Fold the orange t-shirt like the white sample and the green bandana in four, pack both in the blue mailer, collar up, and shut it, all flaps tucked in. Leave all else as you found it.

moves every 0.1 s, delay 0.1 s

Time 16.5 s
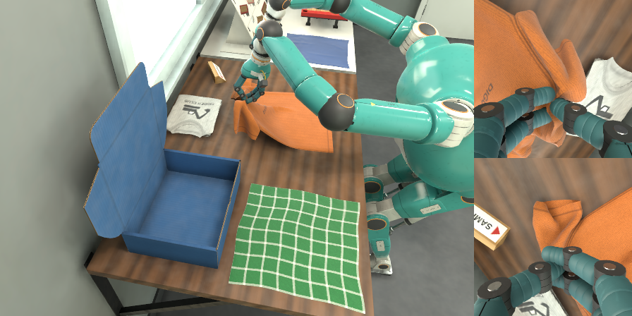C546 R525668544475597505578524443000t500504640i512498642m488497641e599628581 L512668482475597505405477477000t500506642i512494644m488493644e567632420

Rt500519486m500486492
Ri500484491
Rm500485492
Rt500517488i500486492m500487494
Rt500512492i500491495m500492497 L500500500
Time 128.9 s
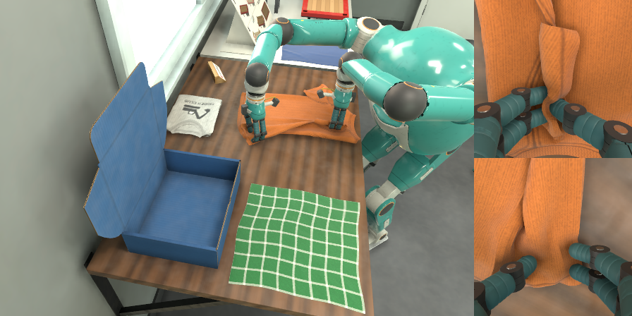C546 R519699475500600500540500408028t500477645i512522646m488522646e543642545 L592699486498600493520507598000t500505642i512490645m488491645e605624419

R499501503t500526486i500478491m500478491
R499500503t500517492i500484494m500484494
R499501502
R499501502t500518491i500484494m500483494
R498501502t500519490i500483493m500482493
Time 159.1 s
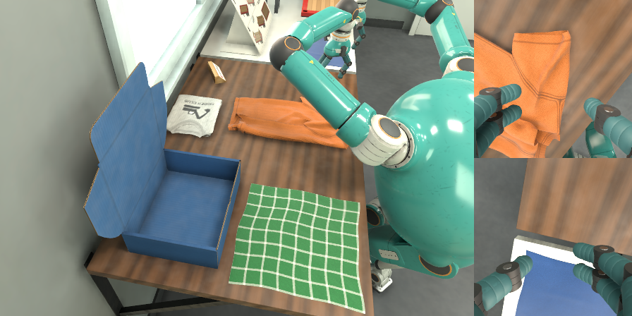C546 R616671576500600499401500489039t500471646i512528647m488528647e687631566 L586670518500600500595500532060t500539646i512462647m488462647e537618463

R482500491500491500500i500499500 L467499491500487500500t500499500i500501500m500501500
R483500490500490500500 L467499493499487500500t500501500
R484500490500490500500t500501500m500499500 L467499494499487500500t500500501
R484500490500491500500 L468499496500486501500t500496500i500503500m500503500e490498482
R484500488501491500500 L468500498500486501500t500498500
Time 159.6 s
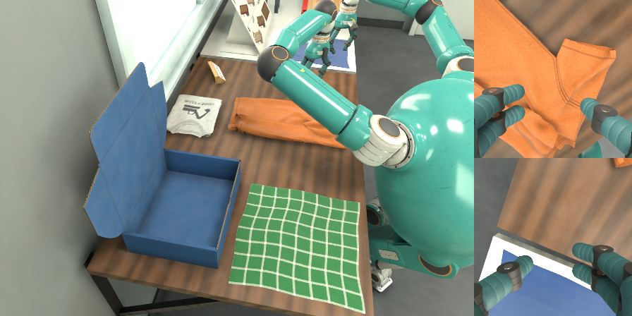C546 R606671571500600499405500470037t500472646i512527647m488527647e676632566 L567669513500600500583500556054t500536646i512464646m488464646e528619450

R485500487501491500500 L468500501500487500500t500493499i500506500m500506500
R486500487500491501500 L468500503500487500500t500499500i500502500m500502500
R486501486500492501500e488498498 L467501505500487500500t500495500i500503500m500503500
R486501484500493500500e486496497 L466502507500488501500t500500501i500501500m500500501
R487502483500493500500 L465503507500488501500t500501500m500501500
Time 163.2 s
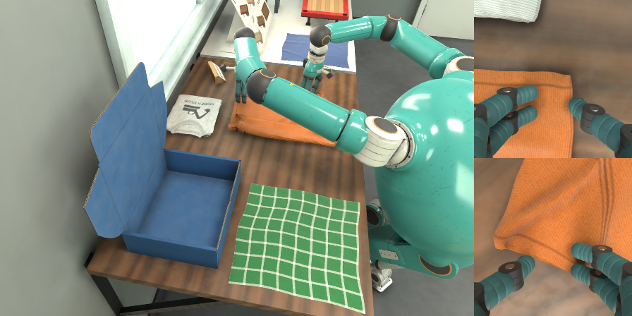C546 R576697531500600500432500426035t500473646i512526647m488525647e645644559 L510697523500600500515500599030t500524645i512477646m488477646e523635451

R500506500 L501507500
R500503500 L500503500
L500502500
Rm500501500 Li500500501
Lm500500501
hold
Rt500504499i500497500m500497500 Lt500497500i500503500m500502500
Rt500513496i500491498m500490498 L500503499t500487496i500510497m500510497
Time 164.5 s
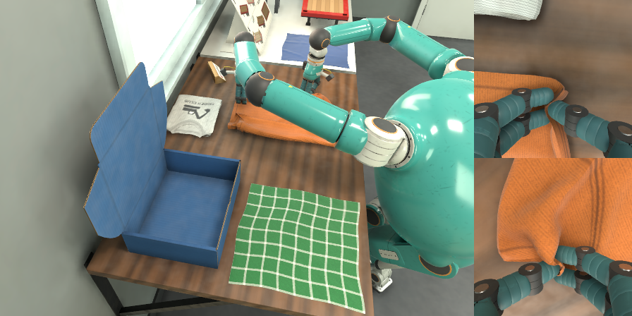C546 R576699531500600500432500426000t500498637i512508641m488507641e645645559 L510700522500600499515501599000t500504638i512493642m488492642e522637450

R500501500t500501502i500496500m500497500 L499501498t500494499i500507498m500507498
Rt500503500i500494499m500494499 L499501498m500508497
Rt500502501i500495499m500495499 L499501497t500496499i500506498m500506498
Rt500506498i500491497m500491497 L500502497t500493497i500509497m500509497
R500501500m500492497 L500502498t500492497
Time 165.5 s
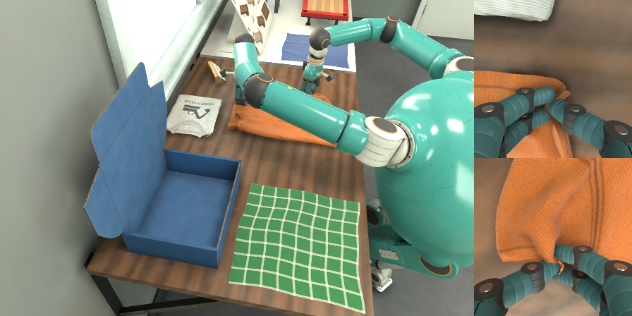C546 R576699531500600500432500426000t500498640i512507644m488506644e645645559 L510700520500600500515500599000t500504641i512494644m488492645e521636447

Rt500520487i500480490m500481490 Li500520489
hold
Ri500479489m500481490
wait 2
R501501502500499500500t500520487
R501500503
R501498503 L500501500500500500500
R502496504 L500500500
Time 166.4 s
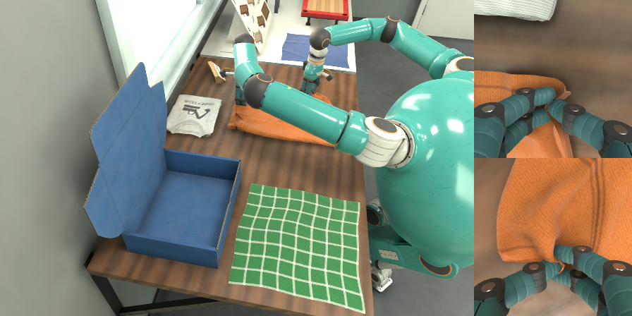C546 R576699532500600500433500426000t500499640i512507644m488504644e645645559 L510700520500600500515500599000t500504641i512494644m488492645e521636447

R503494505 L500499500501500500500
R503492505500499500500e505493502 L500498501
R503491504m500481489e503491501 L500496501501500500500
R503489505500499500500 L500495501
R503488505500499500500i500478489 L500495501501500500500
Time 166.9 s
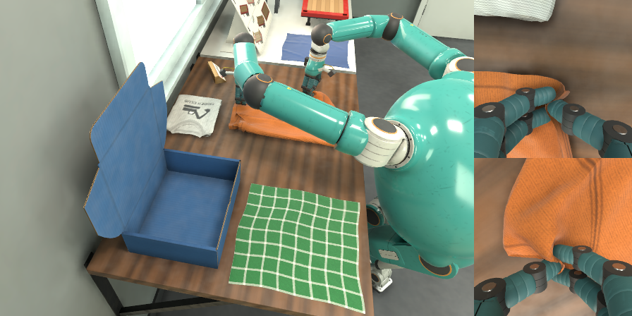C546 R578696534500600500434500425000t500499640i512507644m488504644e647643560 L510699520500600501515499599000t500504641i512494644m488492645e521636446

R503488504500498500500 L500495501502500499500
R502488501501497500500 L500495500503499499500
R500487499502496499500 L500495500503499499500
R499487496503495499500t500520487 L500496499504500499500
R499488494504495499500 L500496499505501499500
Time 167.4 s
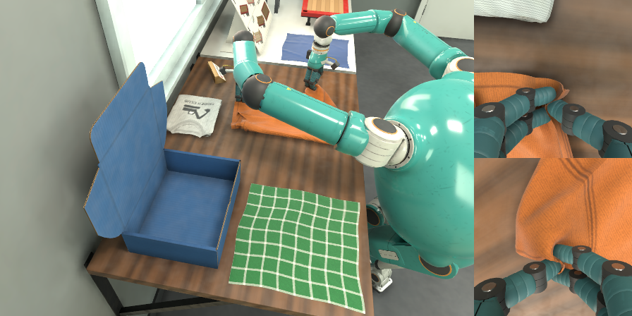C546 R579689535500600501437501422000t500499640i512507645m488504644e648639560 L510696520501600505514495599000t500504641i512495644m488492645e520635444

R499488491504494499500 L499497499505500499500
R498487489504494499500t500521486 L499497498505500499500
R498488488504494498500m500480489 L500497498505500499500
R497489487504494498500 L500496498505500499500
R498491487503494499500i500478488 L499497499505500499500
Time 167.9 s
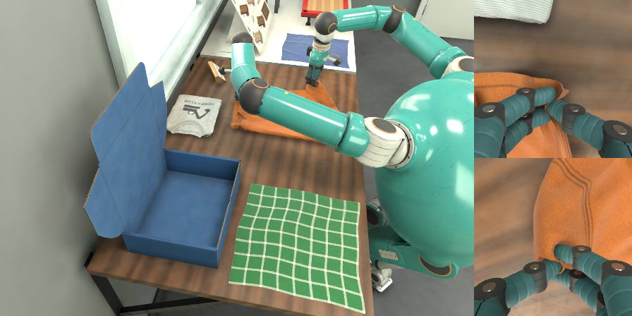C546 R578682531502600509446508416000t500499640i512507645m488504644e644635557 L510694520503599514515486598000t500504641i512495644m488492645e517635438

R498492487503494499500 L499498498505500499500
R498494487504494498500e491487491 L500498498505500499500
R497495487504494498500e490483489 L499497497505500499500
R497495486504493498500e491484489 L499497497506501499500
R497495487504493497500e490486488 L499497496507501499500
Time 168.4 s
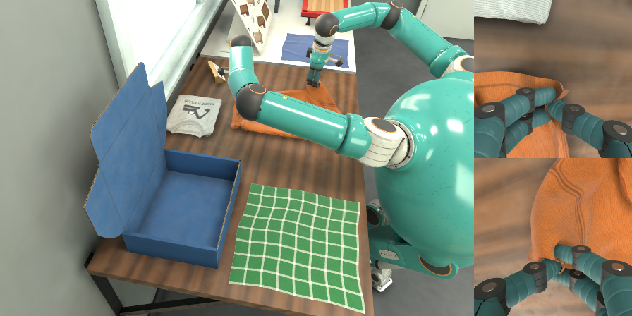C546 R577678524503599516456516412000t500499640i512507645m488504644e638629552 L509692519504597523514476596000t500503641i512495644m488492645e516635432

R497496486504493497500e489487487 L500497495506501499500
R496496485504493498500e489484485 L499497495506501499500
R496496484504493498500e489486485 L499498496506501499500
R497496485504494498500 L499498495506500499500
R497498485504493497500 L499498495506500499500
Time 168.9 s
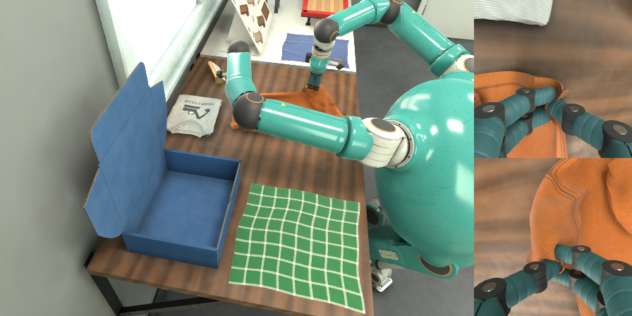C546 R575676516505597524469524408000t500499640i512507645m488504644e632621545 L509691517506594535516465592000t500503641i512495644m488492645e514635424

R496498485505493497500e488490483 L499499495506501499500
R496498485505493498500e490484481 L499499495507501498500
R497499485504493498500e491488483 L499499495507501498500
R497501485504493497500e489495484 L499500495506500499500
R497502486504494496500 L499500495505500499500
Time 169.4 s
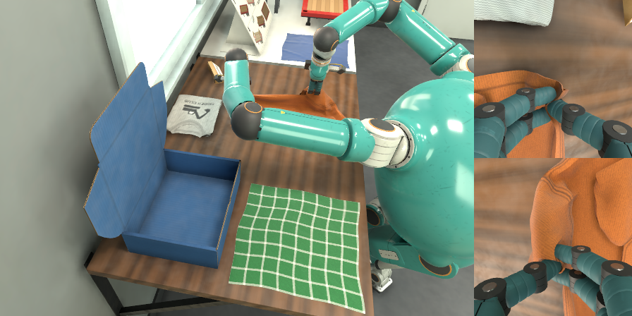C546 R573675507506594534484534407000t500499640i512506645m488504644e625615534 L509690514509588546516453587000t500503641i512495644m488492645e513637413

R497502486504493496500 L499500495506500499500
R497504486504493496500 L499501495506500499500
R497506486504493496500 L499501496506500499500
R497507486504493496500 L499501496506500499500
R497507486505493496500 L499502495506500499500
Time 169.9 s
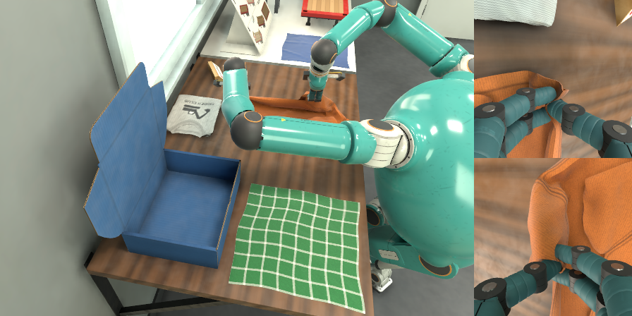C546 R571677500508591541497541409000t500499640i512506645m488504644e620616527 L508690512509583555515445582000t500503641i512495644m488492645e513638407

R497508486505494496500 L499502495506500498500
R497509486504494496500 L499501495506500498500
R497509487504493496500 L499501495505500499500
R498508488504493496500 L499502496505500499500
R498509488504493496500 L499502496505500499500
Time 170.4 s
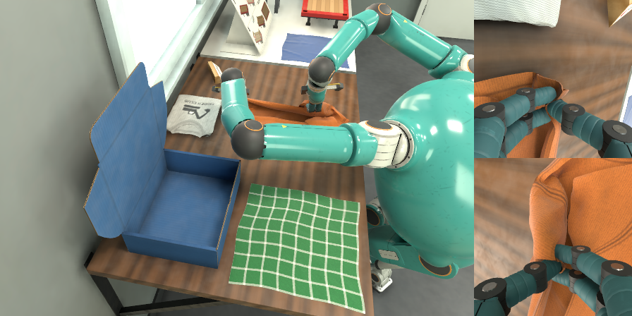C546 R570681493510586549511548413000t500499640i512506645m488504644e614618518 L508691510511577563514436576000t500503641i512495644m488492645e513638401

R498509489504494496500e492498479 L499502496505500499500
R498510489504495496500e495492477 L499503496505500499500
R498510489503495496500 L499503495504500499500
R498511490503495495500 L499503496504500499500
R499511491503495496500 L499503497504500499500
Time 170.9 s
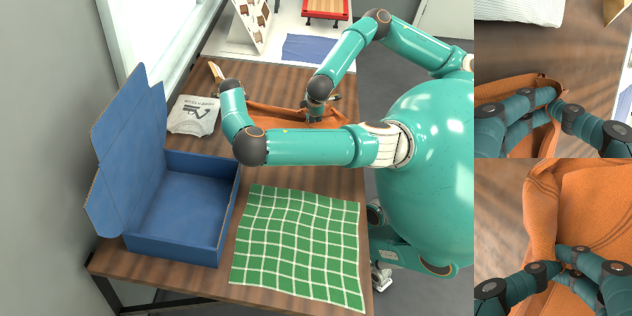C546 R569686487510582557524553419000t500500640i512506645m488504644e610618508 L507692508512571570513429570000t500503641i512495644m488492645e514639396

R499510492503495497500 L499503497504500499500
R499509493503496497500 L500503497503500500500
R499508494502497497500 L500503497503500500500
R499507495501498498500
R499505497501498498500 L499502498501500499500
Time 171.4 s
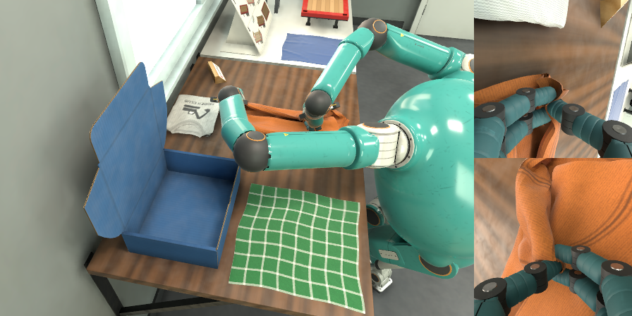C546 R568691483511578562534555424000t500500640i512506645m488504645e607622501 L507693506513566574512425565000t500503641i512495644m488492645e515640392

R500504498501498499500 L500501499
R500503499501499499500 L500501499501500500500
hold
hold
hold
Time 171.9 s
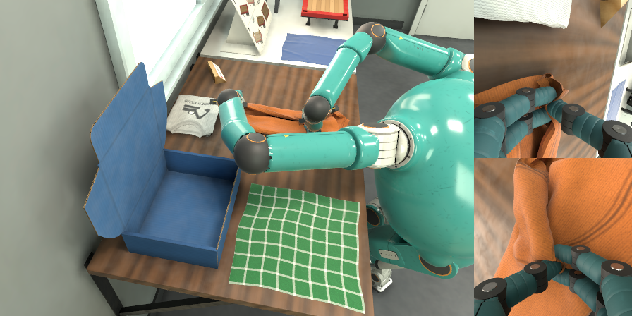C546 R568693482512577563537556426000t500500640i512506645m488504645e606624499 L507694506513565575512424563000t500503641i512495644m488492645e515640391

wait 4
Ri500478488
hold
hold
R500501500 L500501499
R500503500 L499502498
R500504501 L499502497
R500503501 L499501497
R500502501
hold
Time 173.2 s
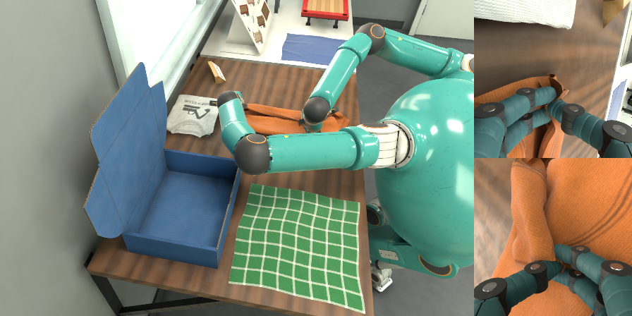C546 R568694483512577563537556426000t500500640i512506645m488504645e606625499 L507695505513565575512424564000t500503641i512495644m488492645e515640391

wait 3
Rt500519487i500479488 Lt500481489i500517491m500519490
Rt500511494i500486493m500488493 Lt500487493i500513494m500515493
Rt500496502i500499499m500501499 Lt500489495i500511495m500513495
Rt500487505i500506501m500508501 Lt500495498i500506497m500508497
Rt500485506i500507502m500509502 Lt500504502i500498500m500500499
Rt500485506i500506501m500509502 Lt500510504i500493502m500496501
Rt500494502i500503501m500504501 Lt500511504m500495501
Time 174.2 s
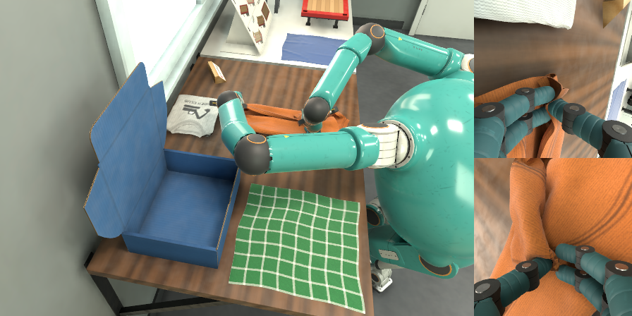C546 R568695483512577563537556426006t500488645i512512646m488511646e606625500 L507695505513565575512424563000t500505642i512492645m488491645e515640391

Rt500499500i500501500m500501500 Lt500509503i500494501
Rt500500499i500501500m500501500 Lt500505501i500495500m500495501
R500499501 L500499501i500497500
R499498502t500497500i500504500m500504500 L501498502t500503500i500496500m500494500
R499498502t500497500m500503500 L501498502m500496500
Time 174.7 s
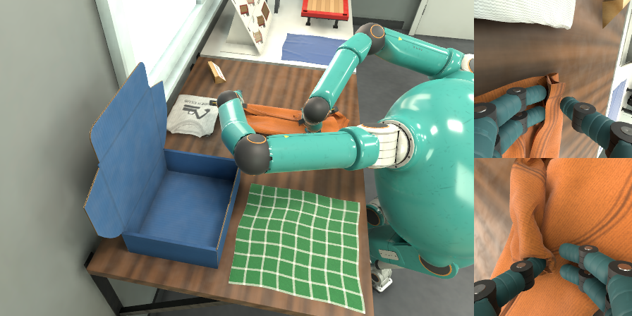C546 R568694483512577563537556426013t500484646i512514647m488514647e606625500 L507694505513565575512424563014t500516646i512485646m488486647e515640391

R499499502t500495500i500505500m500505500 L501498502t500505500i500496500m500495500
R499499502 L500498502i500497500m500497500
R499498502t500495500i500505500m500505500 L500498502t500505500i500495500m500496500
R499498502t500497500i500503500 L500498501
R499499502 L500498501
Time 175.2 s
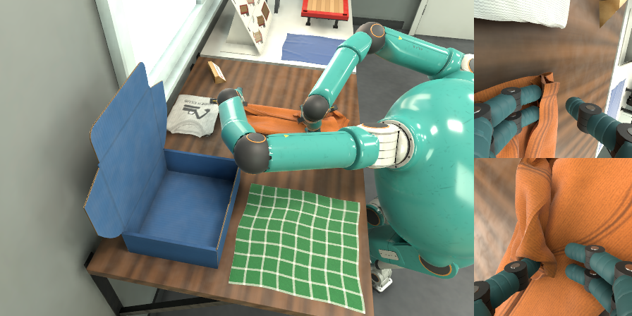C546 R567693484512577563537556426025t500478646i512521647m488520647e606624500 L507693506514565575512424564025t500522646i512480646m488480646e515640391

Li500499500
R500499500i500501500 L500500500m500499500
R500498497 L499499497m500499500
R500496493499500501500t500498500i500502500m500502500 L499497492t500502500i500498500m500498500
R500493488497501502500 L498495487499500500500
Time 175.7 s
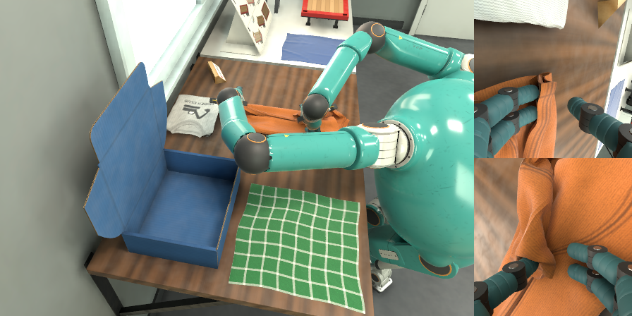C546 R567693483512577563537555426028t500477646i512522647m488522647e606624500 L507692505513565575512424563028t500523646i512478647m488478646e515640391

R500490487496502502500t500497500i500503500m500503500e501492494 L497493485498500500500t500503500i500497500m500497500
R500488489496502502500 L497492486498500500500
R500488492496502502500 L498491490497500501500t500501500
R501488496493503503500 L500490496493501501500
R502488500490505503500 L500489500489501502500
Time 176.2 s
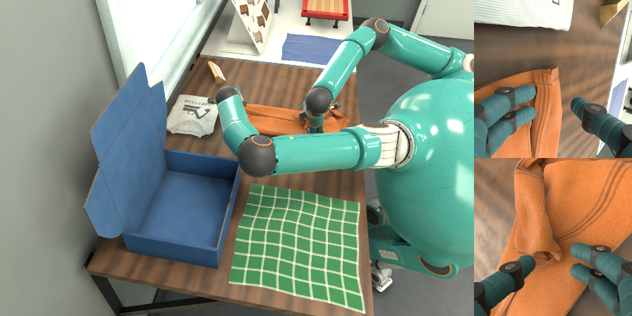C546 R567687478510582557532551420034t500474646i512525647m488525647e607621499 L506688498513568572512427567034t500526646i512475647m488475647e517637386

R502488503489506503500 L500489502488500502500
R502488504489506504500 L501489502488500503500
R502488504489505504500 L501489501487500503500
R502488506489505504500 L501489501487500502500
R502488508488506503500 L501489501488500502500
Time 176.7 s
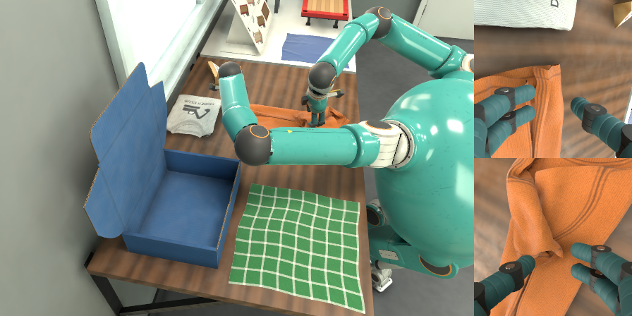C546 R568681479509592538521536409034t500474646i512525647m488525647e611617511 L506683499510583555515444582034t500526646i512475647m488475647e515635393

R503488510488506503500 L501489501488500503500
R503488513489506504500 L502488501488500503500e498493522
R504488515489506504500 L502488502488500502500e499491524
R504488517489506503500 L502488502488500502500
R504489519489505503500e520499528 L502489502488500503500
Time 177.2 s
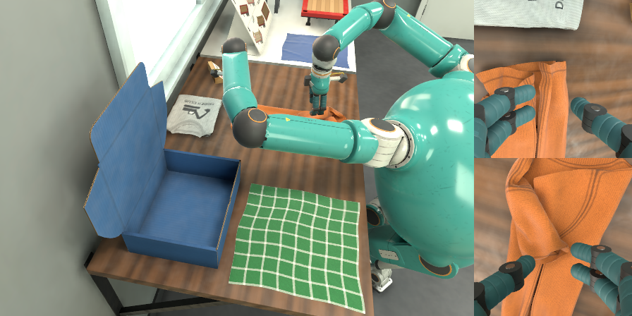C546 R570674485505598517508516402034t500474646i512525647m488525647e619616526 L506677499507593535517464592034t500526646i512475647m488475647e514632404

R504489521490505504500 L502489502488500503500
R504490520491505503500 L502490502489500502500
R503494516493503502500 L502493501493500501500
R501496510496502501500 L501496500496500501500
R501498504
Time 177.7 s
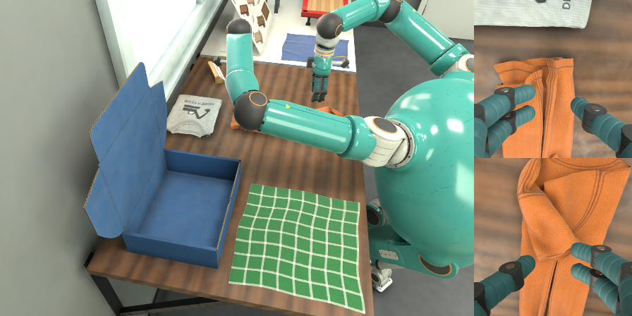C546 R571670494500600500500500400034t500474646i512525647m488525647e629617539 L507672499503598518518481597034t500526646i512475647m488475647e514629416

hold
R500500500
hold
R499501501
R498504502500499500500
R496507504500498500500t500499500i500501500m500501500
R493511506500498500500
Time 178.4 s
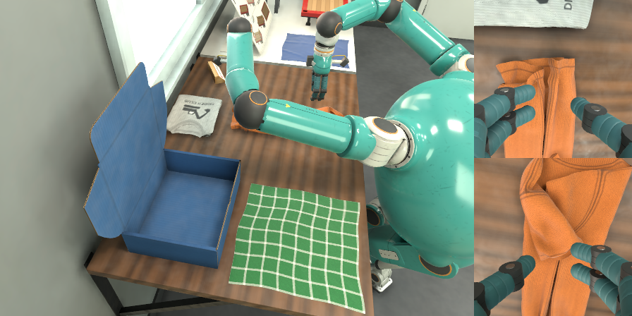C546 R571670495500600500500500400034t500474646i512525647m488525647e630618541 L507672499503598517518482597034t500526646i512475647m488475647e515628417

R491515508500497500500t500498500
R491517508500496500500t500499500m500501500
R492517507500496501500t500499500i500501500m500502500
R493518506500497501500t500499500
R494518505500497500500i500502500
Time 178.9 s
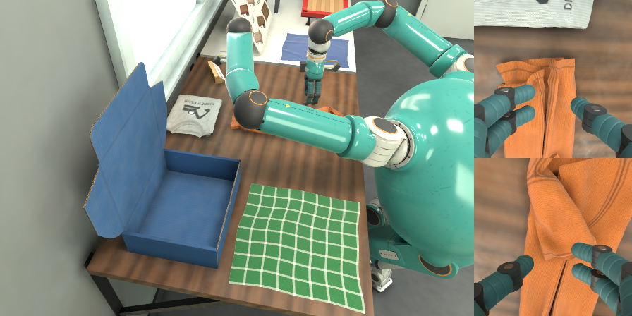C546 R567679499500600500506500400038t500472646i512526647m488527647e628625542 L507672499503598517518482597034t500526646i512475647m488475647e515628417

R495518504500497500500e497507500
R496519502500497500500
R497519502
R497519502500498500500
R498519501
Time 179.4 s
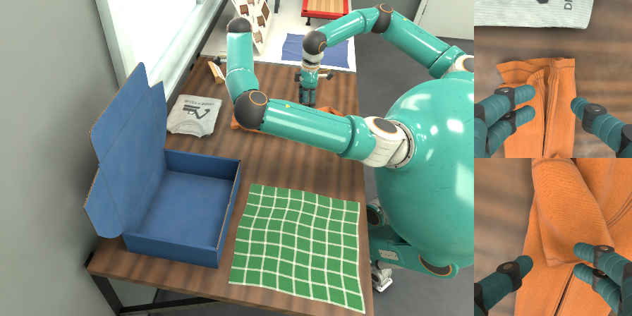C546 R564688501500600500511500401039t500471646i512528647m488528647e626629542 L507672499503598517518482597034t500526646i512475647m488475647e515629417

R498518501500499500500
R499515500500499500500
R500510500
R500505500
hold
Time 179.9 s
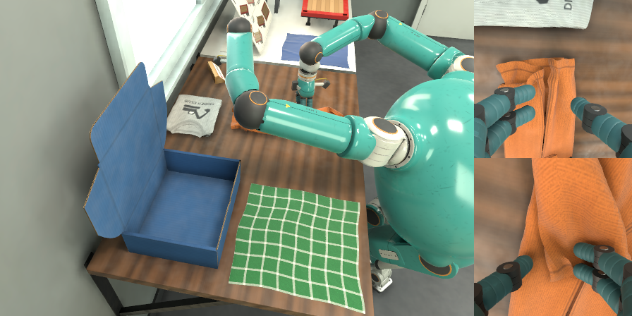C546 R564696501500600500513500401040t500471646i512528647m488528647e625634542 L507672499503598517518482597034t500526646i512475647m488475647e515629417

hold
R500502500t500502500i500498500m500498500
R500503500t500506499i500495499m500495499
Rt500517495i500487497m500487497
Rt500526489i500479493m500479493
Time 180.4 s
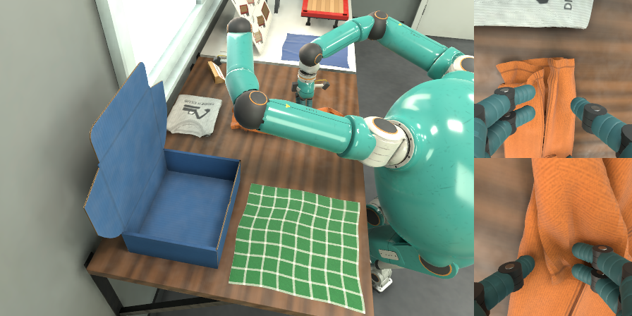C546 R564697501500600500513500401033t500475645i512525647m488525646e625634543 L507672499503598517518482597034t500526646i512475647m488475647e515629417

Rt500522491i500482494m500482494
Rt500509498i500491498m500491498
Rt500497504i500499502m500500502
R500500500t500495504i500501502
R500501500t500493504i500503502m500503502
